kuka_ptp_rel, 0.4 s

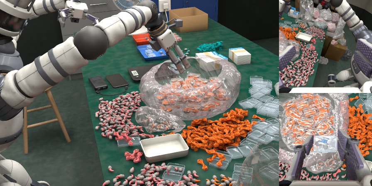R joints 145 20 66 64 104 69 39, 628 -140 959, 48 2 -88, 4 -100 0, 53. L joints 155 69 68 106 -5 -65 129, 355 129 1082, -9 -96 -27, -96 1 28, 120. Torso joints 372. Camera 105 -1182 1410, 30 85 -43, 93 -36 -7

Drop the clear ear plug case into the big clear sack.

R: PTP_REL {A1 -10.36, A2 -17.52, A3 2.62, A4 -29.69, A5 2.00, A6 -0.01, A7 -12.81}
R: GRIP(49.5)
L: PTP_REL {A1 0.02, A2 -0.06, A3 0.01, A4 0.04, A5 0.00, A6 0.07, A7 0.04}
